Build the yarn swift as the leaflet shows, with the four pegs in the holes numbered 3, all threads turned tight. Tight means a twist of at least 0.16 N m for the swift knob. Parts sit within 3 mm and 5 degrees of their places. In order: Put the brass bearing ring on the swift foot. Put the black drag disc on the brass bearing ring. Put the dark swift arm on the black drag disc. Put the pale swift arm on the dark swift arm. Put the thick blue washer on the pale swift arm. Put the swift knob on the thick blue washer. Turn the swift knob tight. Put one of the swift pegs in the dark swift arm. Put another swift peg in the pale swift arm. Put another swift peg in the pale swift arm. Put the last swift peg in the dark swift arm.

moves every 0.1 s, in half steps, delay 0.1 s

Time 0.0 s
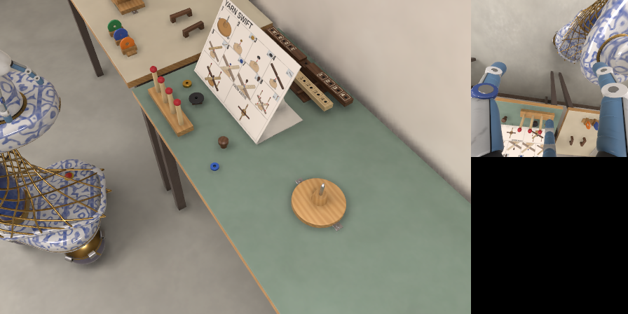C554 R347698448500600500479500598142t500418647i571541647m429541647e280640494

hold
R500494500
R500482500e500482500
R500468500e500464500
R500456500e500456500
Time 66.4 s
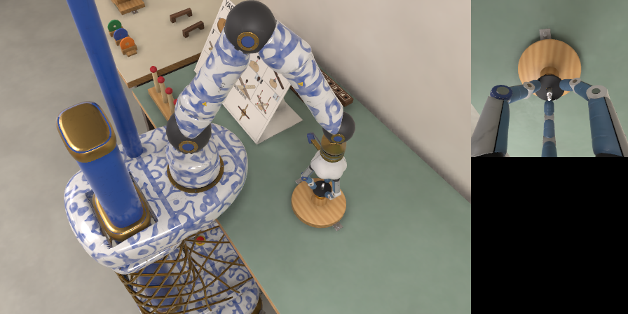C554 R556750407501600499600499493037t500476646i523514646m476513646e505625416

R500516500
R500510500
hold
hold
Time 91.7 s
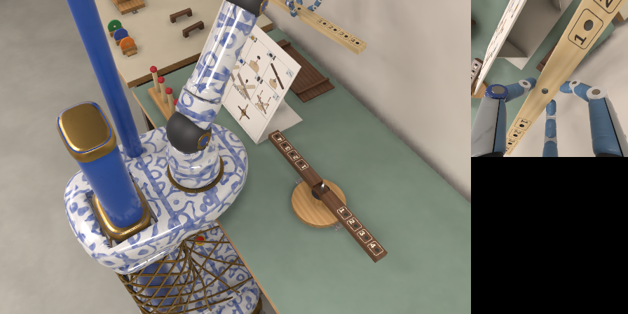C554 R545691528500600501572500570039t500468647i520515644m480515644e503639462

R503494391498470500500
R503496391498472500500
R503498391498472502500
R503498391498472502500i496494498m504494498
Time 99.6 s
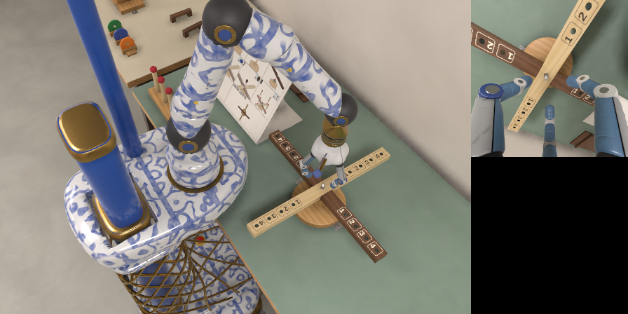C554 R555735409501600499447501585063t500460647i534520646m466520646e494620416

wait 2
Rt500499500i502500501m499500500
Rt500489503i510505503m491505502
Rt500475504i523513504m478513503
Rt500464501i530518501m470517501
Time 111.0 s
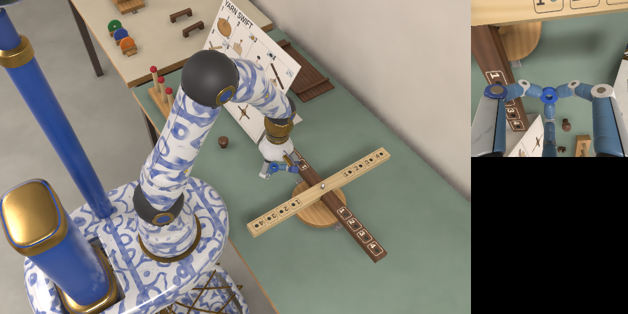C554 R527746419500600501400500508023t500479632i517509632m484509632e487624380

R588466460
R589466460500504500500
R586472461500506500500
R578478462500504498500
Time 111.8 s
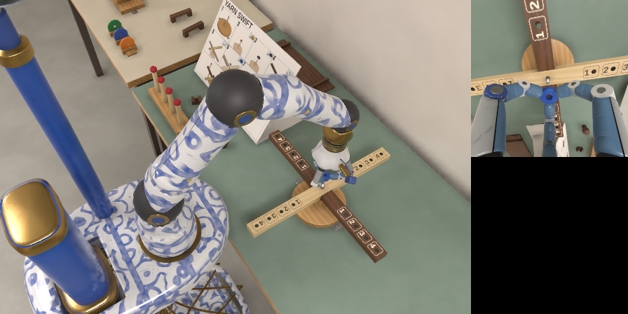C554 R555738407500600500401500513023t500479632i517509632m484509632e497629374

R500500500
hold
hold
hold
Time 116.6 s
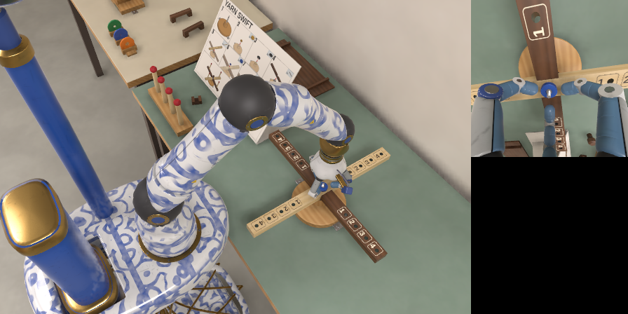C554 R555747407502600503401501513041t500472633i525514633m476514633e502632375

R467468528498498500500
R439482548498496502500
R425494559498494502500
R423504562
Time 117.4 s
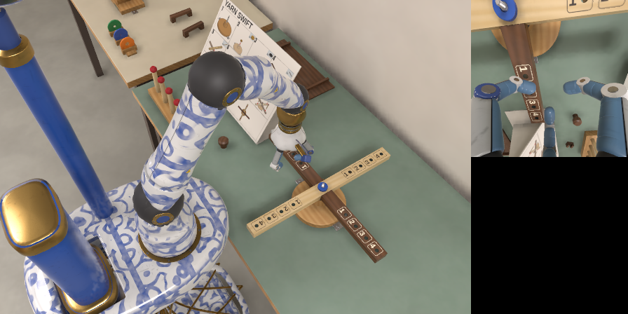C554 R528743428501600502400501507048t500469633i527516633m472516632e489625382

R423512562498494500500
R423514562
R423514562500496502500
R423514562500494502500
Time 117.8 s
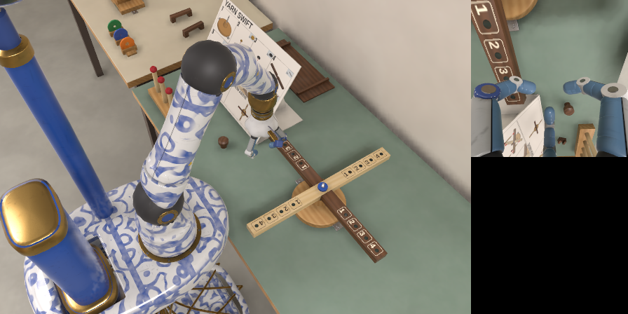C554 R511747442501600501400501504048t500469633i527516633m472516632e485625390

R423514562e483508545
R425516559500496502500
R428518557500496500500
R435520551500496500500
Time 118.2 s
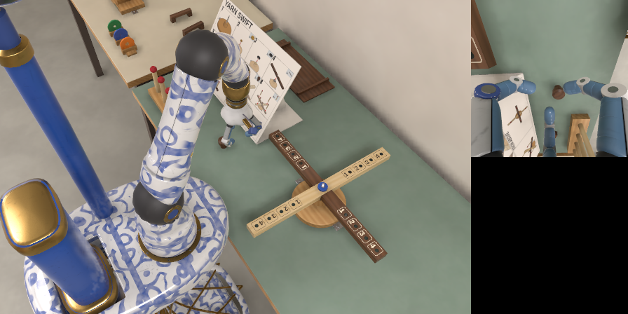C554 R493750455500600500400500501048t500469633i527516633m472516632e482627399

R455520537500496502500
R476520520
R490512508
hold
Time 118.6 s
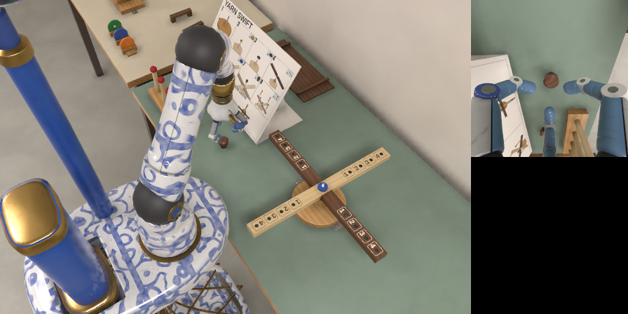C554 R485754462500600500400500499048t500469633i527516633m472516632e481631408

hold
hold
hold
R500516498
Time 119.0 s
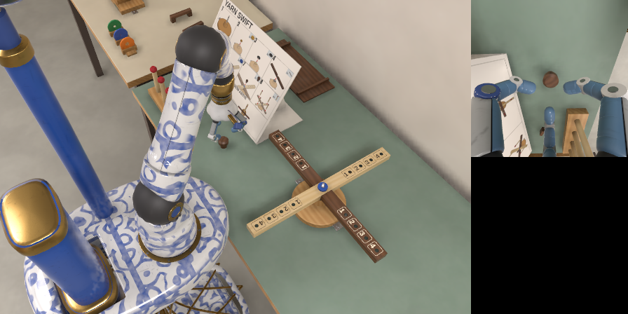C554 R484755462500600500400500499048t500469633i527516633m472516632e481631408

R498532498
R498536498
R498532498
R500520498
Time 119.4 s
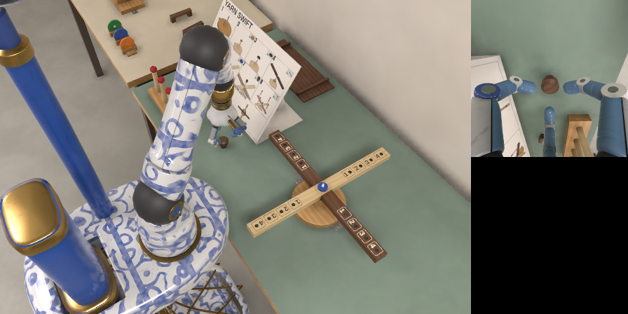C554 R484761462500600500400500499048t500469633i527516633m472516632e482634411

hold
hold
hold
hold
R500514500
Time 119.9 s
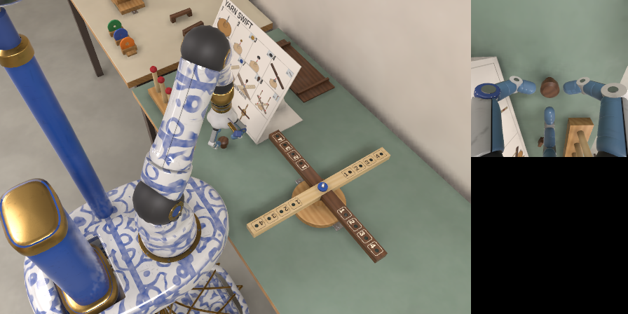C554 R484763462500600500400500499048t500469633i527516633m472516632e482635413

R498528500
R498528500
R500522498
R500512500
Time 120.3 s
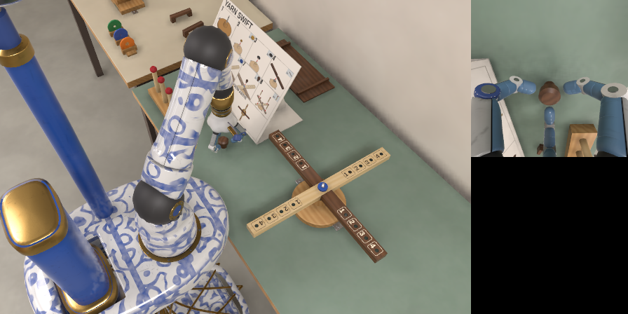C554 R484768462500600500400500499048t500469633i527516633m472516632e483638416

hold
hold
Rt500502500i498498500m502499500
Rt500504500i496497500m504497500
hold
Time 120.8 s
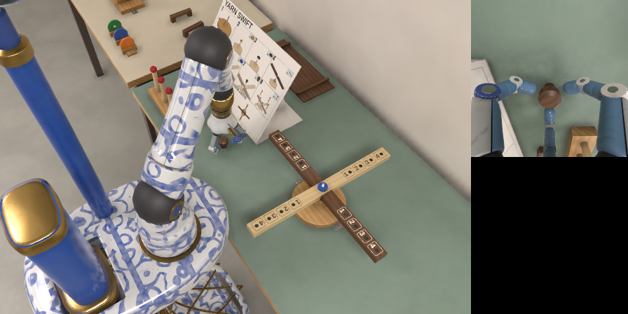C554 R484769462500600500400500499046t500469633i527515633m473516632e483638417

Rt500503500i496498500m504498500
Rt500506500i496498500m504498500
Ri496498500m504498500
Ri496498500m504498500
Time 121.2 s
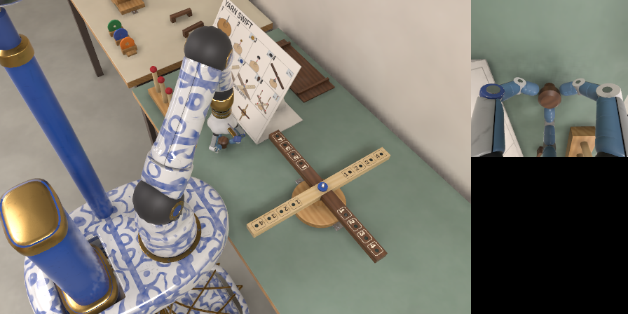C554 R484769462500600500400500499035t500475633i522512633m478513632e483638417

Rt500503500i496498500m504498500
Rt500499499i498499499m501499499
Rt500501498i496498497m504498497
Rt500503497i493496496m506496496
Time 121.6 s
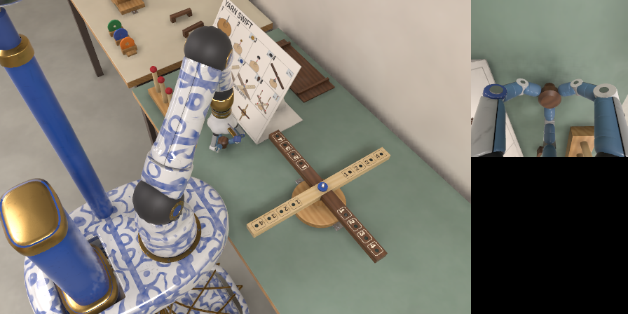C554 R484769462500600500400500499031t500476633i520511633m479512633e483638417

Rt500505497i493496496m507496496
Ri494497497m506497497
Rt500504498
hold
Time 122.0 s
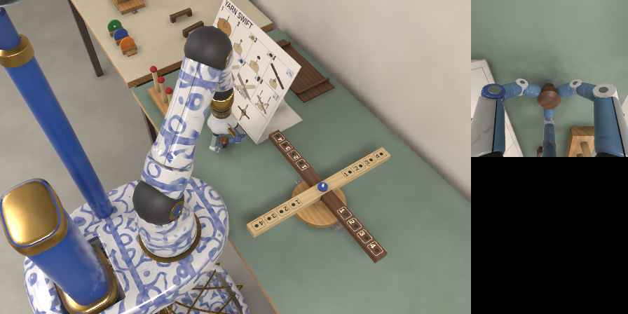C554 R484769462500600500400500499029t500477632i519511632m480511632e483638417

hold
R502484500
R505466495500498500500
R524454480500496500500
R547450463500494500500
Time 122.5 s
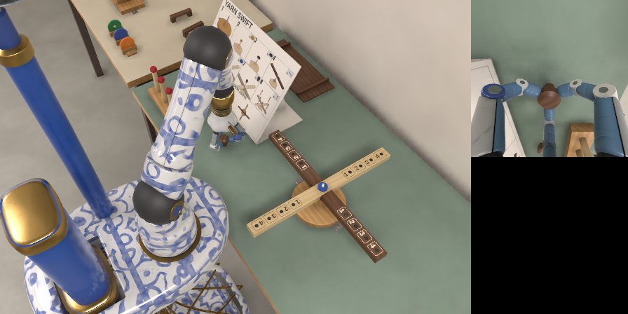C554 R484765461500600500400500498029t500477632i519511632m480511632e483636414

R565452449500494500500
R575456441500494500500
R578462438498492500500
R578464438498492500500
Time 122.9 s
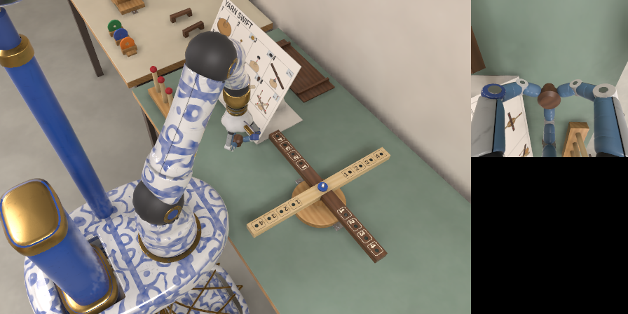C554 R498755451500600501400500494029t500477632i519511632m480511632e486629400

R578464438500494500500
R580464437500494500500
R580466437498492500500e501490459
R580466437498492498500
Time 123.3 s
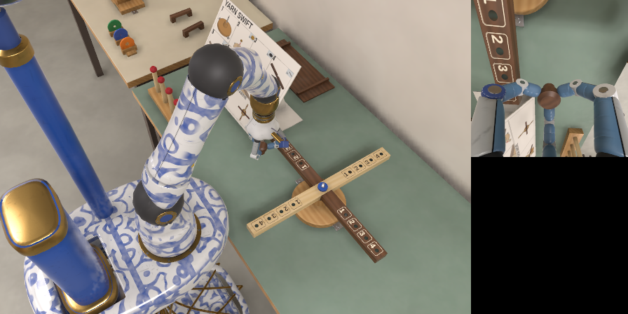C554 R516747437500600501401500488029t500477632i519511632m480511632e489626387

R578466438500494498500i495496497m505496497
R580466437500494500500
R580466437500492500500
R578468438500492500500
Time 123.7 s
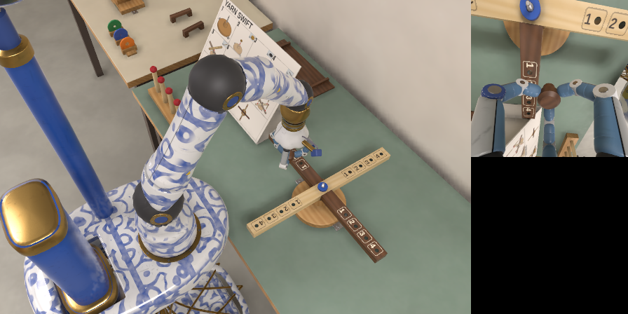C554 R536738422500600501402500482029t500477632i519510632m480511632e491625377

R577472438500494498500
R572478443500494498500
R552492458
R533502474498498498500
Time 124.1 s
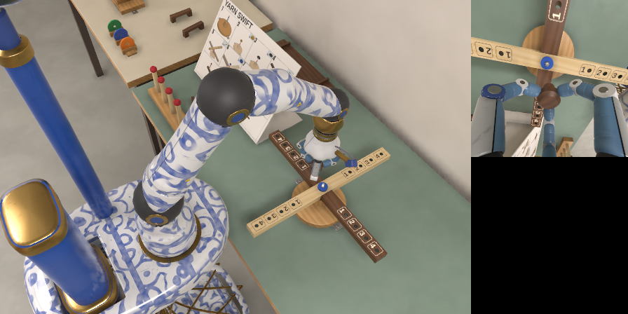C554 R551733411500600501403500477029t500477632i519510632m480511632e494626373

R516504488
R505502497500500500500
hold
hold
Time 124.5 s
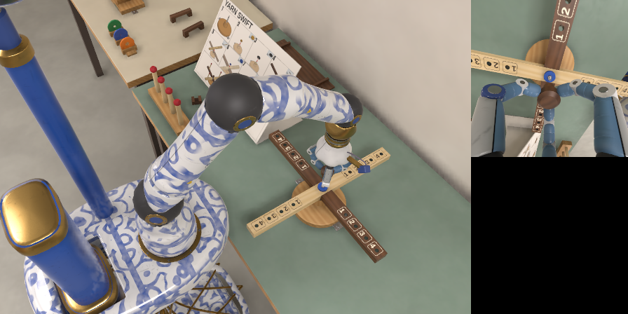C554 R556733407500600500403500476029t500477632i519510632m480511632e497628371

hold
hold
hold
R498516500
R496530499498500498500
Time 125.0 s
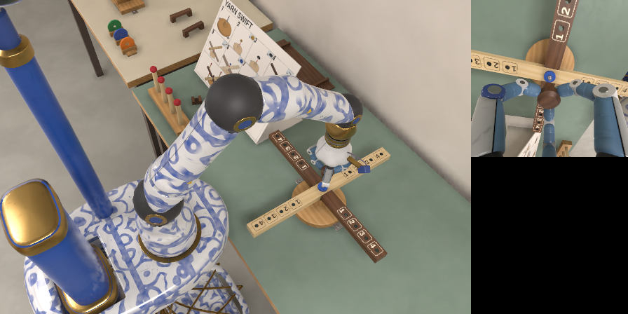C554 R556735407500600500403500476029t500477632i519510632m480511632e497628371

R498536498
R498534500
R498524500
R500514500
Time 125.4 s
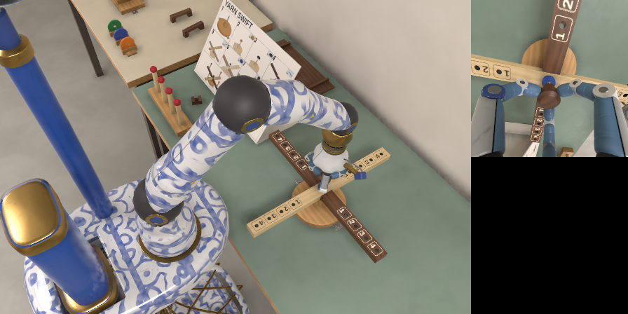C554 R555742407500600499403500476029t500477632i519510632m480511632e500630372

R500510498
R500508500
R500504500
hold
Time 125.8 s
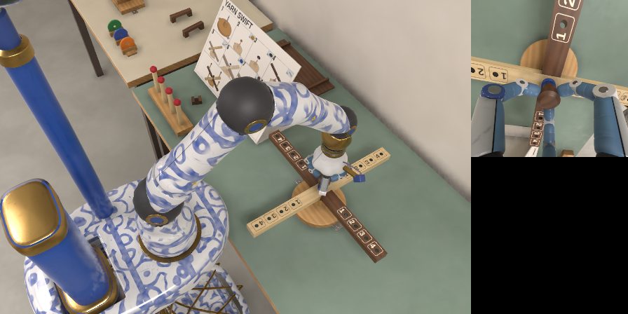C554 R555743407501600499403500476029t500476632i519510632m480510631e501631373

hold
R500500500498544500500
R500500500498590498500
R500500500500604498500
R500500500500606498500
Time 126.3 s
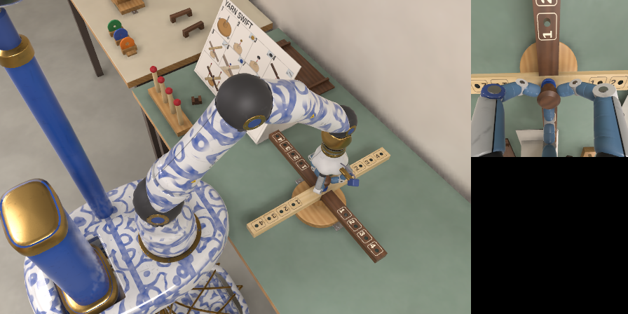C554 R555743407501600498400501510029t500476632i519510632m480511631e500631375

R500500500500606498500
R502500500500606498500
R502500500500604500500
R502500500500604500500
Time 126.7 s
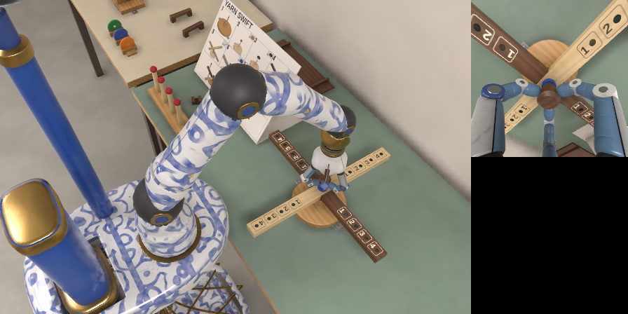C554 R555743407501600499439502579029t500477632i519510632m480511631e498630380

R502502498500606498500
R502500498498606498500m504495498
R502500498500606498500
R500502498500606498500
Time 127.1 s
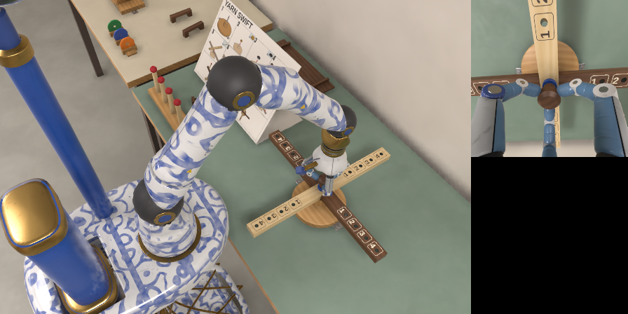C554 R556743407501600498525502597029t500477632i520510632m481511631e496630386

R500500498500604498500
R502500498500604498500
R500502498500606498500
R499502496500606498500
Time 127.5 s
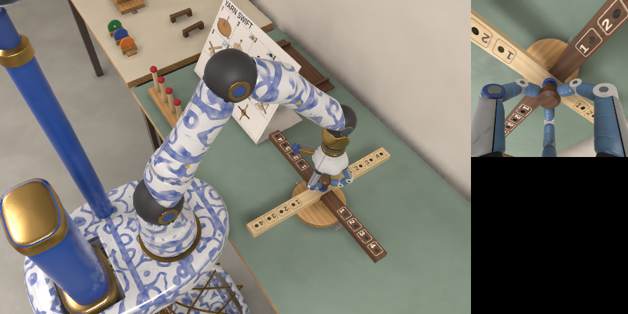C554 R556743407501600498582500558029t500477632i520510632m480511632e495630390

R499500496500606498500e490506531
R500500498500606498500
R500500498500604498500
R500500498500604498500
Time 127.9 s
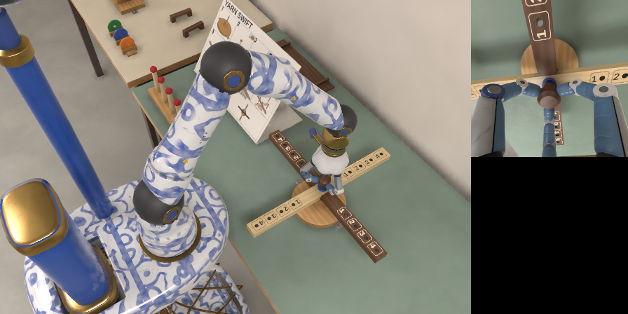C554 R556744407501600498598499480029t500477632i520509632m480511632e493631396

R500500498500606498500
R500500498502606498500
R500500498500606498500i494498497m504495497
R500500498500606498500
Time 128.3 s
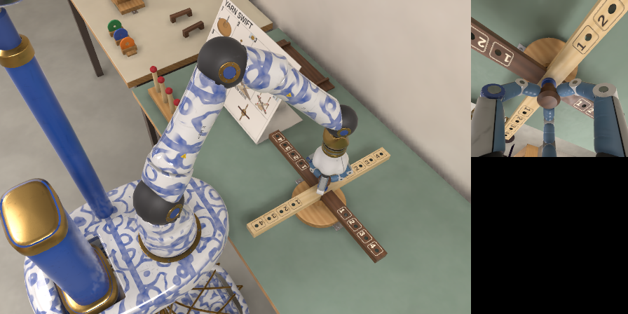C554 R556744407500600499553499415029t500476632i520509632m480510632e491633402

R500500500499604496500
R500500498499604496500
R502500500500606498500
R502500500500606498500
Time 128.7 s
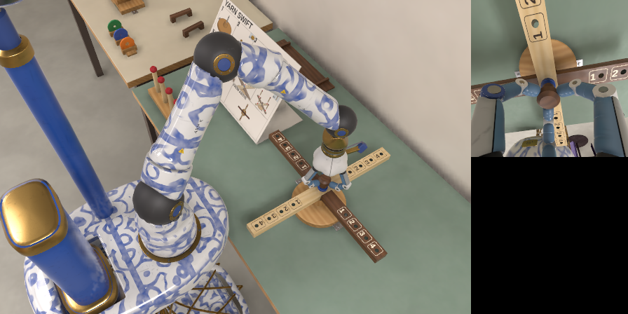C554 R555744407501600499475499403029t500476632i519509632m480510632e489635408

R502500500500604498500
R502500500500604498500
R502500500499606496500e491526541
R502500500499598496500
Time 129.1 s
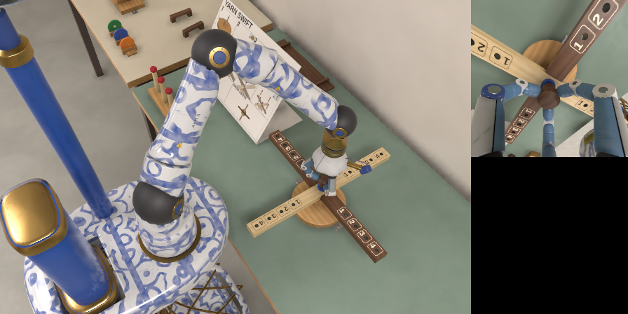C554 R555744407500600499408500460029t500477632i518510631m479510632e486641418

R504500499500560498500
R504500499500520500500
Ri496496497m506495496
Rt500503499
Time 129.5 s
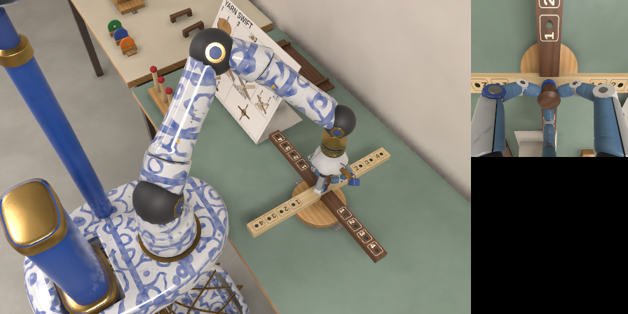C554 R555744407501600499400501497029t500477632i518510632m479511632e485643421

R500500500500500500500
hold
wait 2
R500500500500500500500
hold
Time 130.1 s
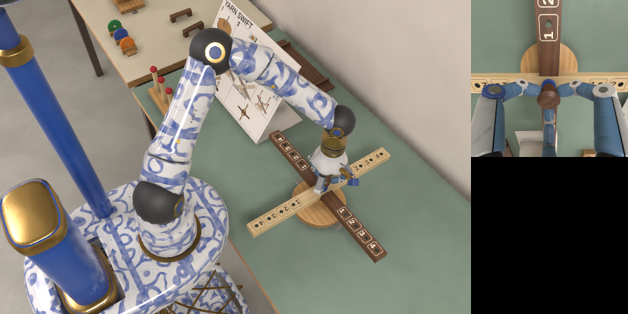C554 R555744408501600499400501498029t500477632i519510631m479510631e485643421

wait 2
Ri496497498
Rt500502499i498499499m503498499
Rt500499500i500500501m500500501
Ri501500500m499501500
Rt500498500i502501500m498501500
Rt500498500m498501499
Rt500496500i503502500m497501500
Rt500497500
Ri503502500m499501500
Ri502502500m499502501
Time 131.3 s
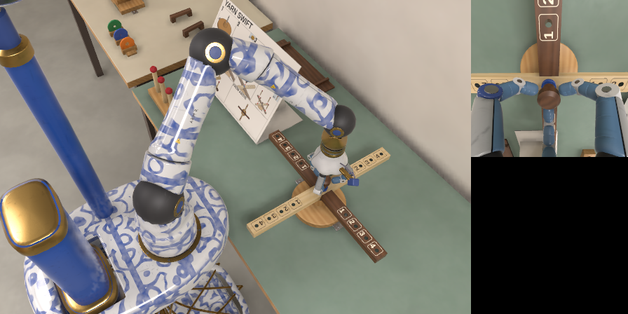C554 R555744408501600499400501497039t500472632i523512632m476512632e485643421

hold
R502500498500470502500
R503500497498426502500
R503498497498402502500
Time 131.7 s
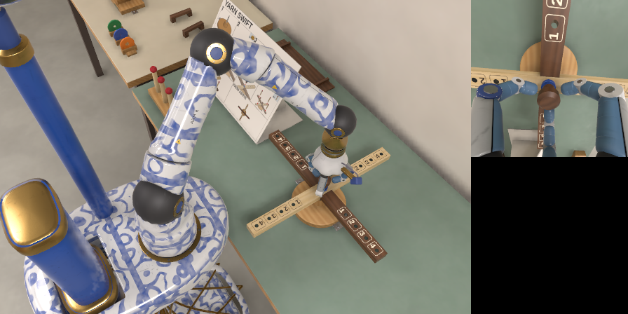C554 R555744407500600499402500480041t500471632i524514632m475514632e486642420

R500498500500396502500
R500500500500396502500
R500500500500396502500
R500500502500396502500
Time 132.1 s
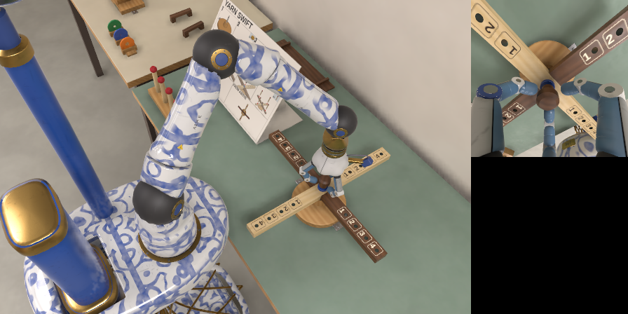C554 R556744407501600498454499411041t500471632i524514632m475514632e488636411

R498500500500396502500
R500498500500396502500
R500498500500396502500
R500500500500396502500
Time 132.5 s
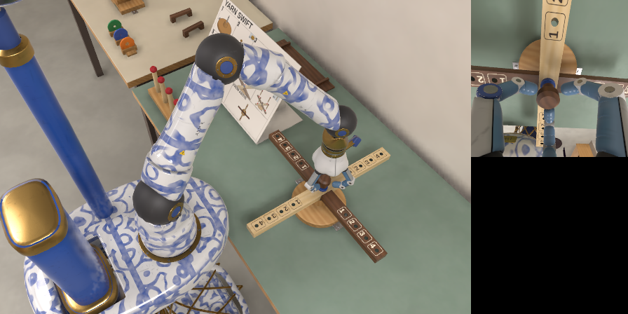C554 R556744407501600498523498403041t500471632i524514632m475514632e490634405

R500500500501396504500
R500500500501396504500
R500500500500396502500
R498498500500396502500
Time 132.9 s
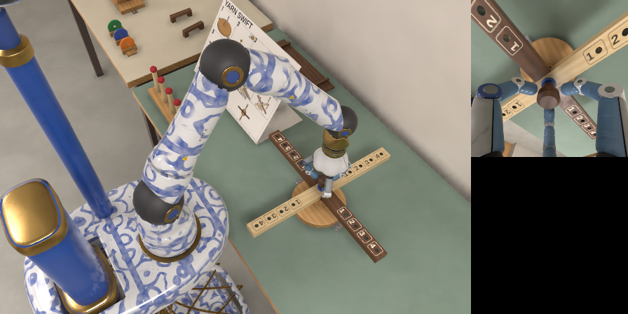C554 R556744407500600498591499458041t500471632i524514632m475514632e493631397

R498500500500396502500
R500500500500396502500e506498482
R500500500500396502500
R500500500500396502500
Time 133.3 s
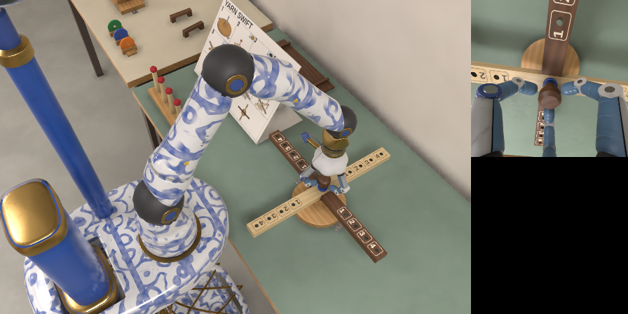C554 R556744407501600498596500527041t500471632i524514632m475514632e494631393

R500500500500396502500
R500498500500396502500
R500498500500396502500
R500500500500396502500
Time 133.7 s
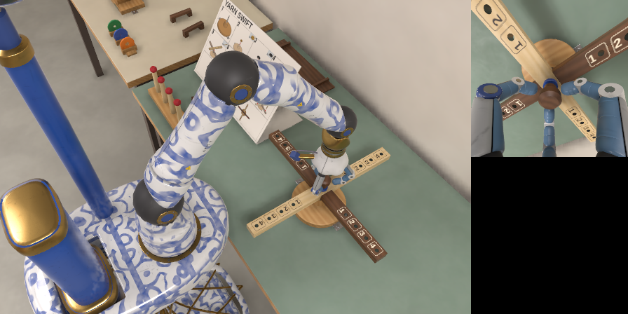C554 R556744407501600499548501588041t500471632i524514632m475514632e496630388

R500500500500396502500
R500500500500396502500
R500500500500394502500
R500500500500394502500
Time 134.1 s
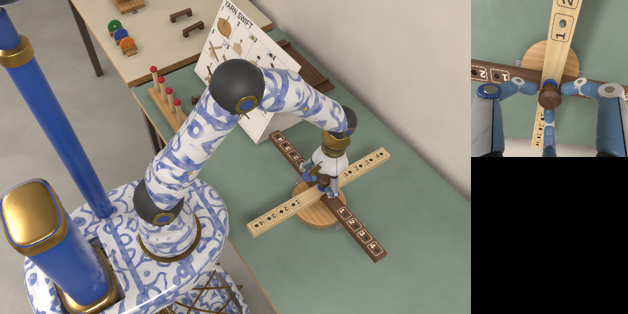C554 R556744407500600499469502595041t500471632i524514632m475514632e498630383

R498500500500396502500
R498500500500396502500
R500500500500396502500
R500500500502396500500
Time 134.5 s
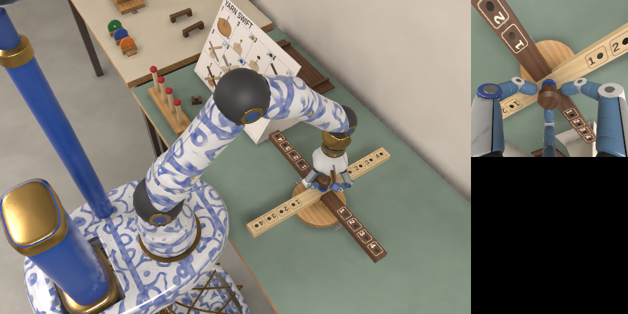C554 R555744407500600498410501544041t500471632i524514632m475514632e500631377

R500498500502396500500e504500483
R500498500500424502500
R500500500500468500500
R500500500500494500500
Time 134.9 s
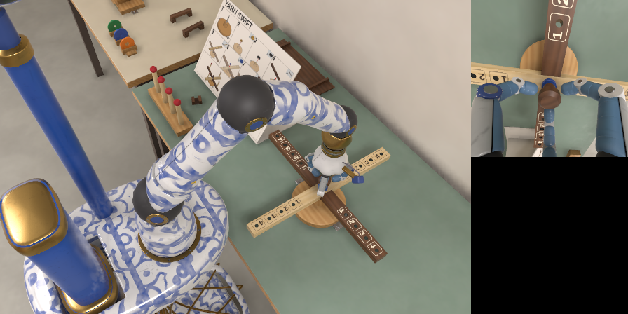C554 R556744407500600498402500481041t500471632i524514632m475514632e502631374

Rt500502500
Rt500506500i496498500m504498500
hold
Rm504498500
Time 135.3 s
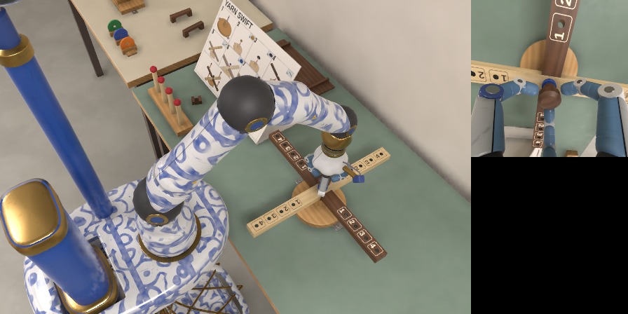C554 R556744407500600498402500480037t500475632i523513632m477513632e502631373

Rt500499500i496498500m504498500
Rt500497500i496498500m504498500
Rt500499500i499500500m501500500
Rt500502499i497499498m503498498
Rt500505498i495497496m506497496
Rt500505498i493496496m507496496
Rt500504498
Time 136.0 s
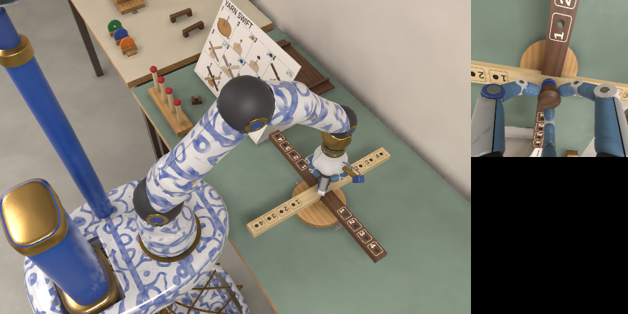C554 R556744407500600498402500481030t500476632i520511632m480511632e502631373

R500500500500528500500i495497497m505497497
R500500500500570498500t500502499i496498498m504498498
R500500500500596498500
R500498500500604498500i495498498
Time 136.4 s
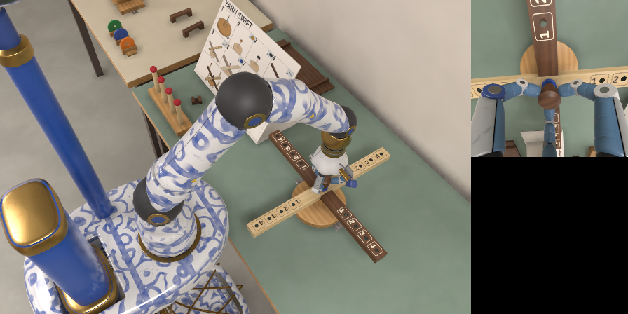C554 R555744407501600499403501525030t500477632i520511632m481511632e500630376

R502500500500606498500t500503498i494498497m505497497
R500500498500606500500t500504498i493497497m506496497
R500500498500604500500
R500500498500604498500
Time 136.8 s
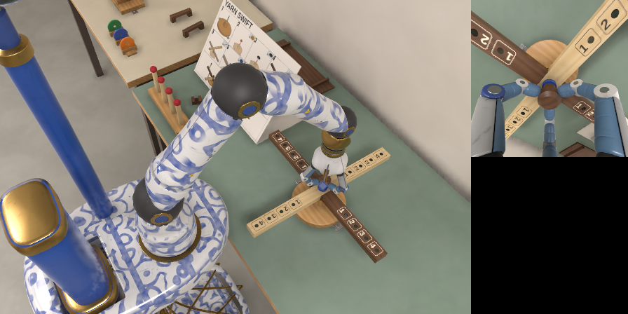C554 R555744407500600499443501582029t500477632i519511632m481511632e499630380

R500500498500606498500i494497497
R500500498500604498500
R502500498498604498500m506496496
R502500498500606500500
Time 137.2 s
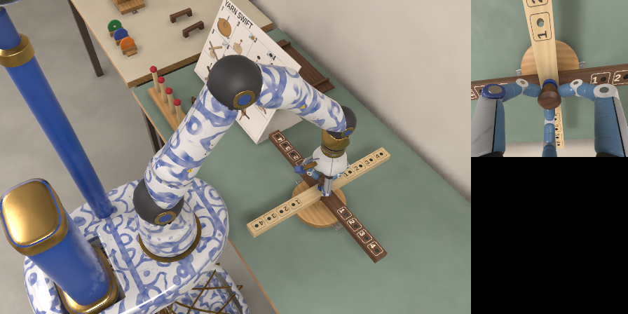C554 R556744407501600498520501598029t500477632i519511632m481511632e497630385

R500500498500604498500
R500500498500604498500
R500500498500604498500
R500498498500604498500
